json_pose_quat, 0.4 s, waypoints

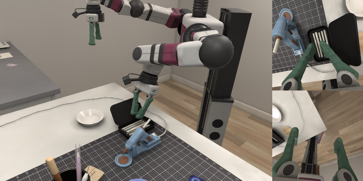R 525 49 263, 0 0 -100, 0 -100 0, 100. L 287 382 82, 24 24 -94, 70 -71 0, 14. Camera 235 1036 507, 8 -89 -45, -99 -10 3
{"right": {"position": [0.525, 0.049, 0.263], "rotation": [0.001, 1.000, 0.000, -0.001], "gripper": 0.100}, "left": {"position": [0.287, 0.382, 0.082], "rotation": [0.068, -0.912, -0.372, -0.162], "gripper": 0.014}}

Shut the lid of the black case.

{"right": {"position": [0.525, 0.050, 0.263]}, "left": {"position": [0.286, 0.382, 0.089], "rotation": [0.067, -0.910, -0.375, -0.162]}}
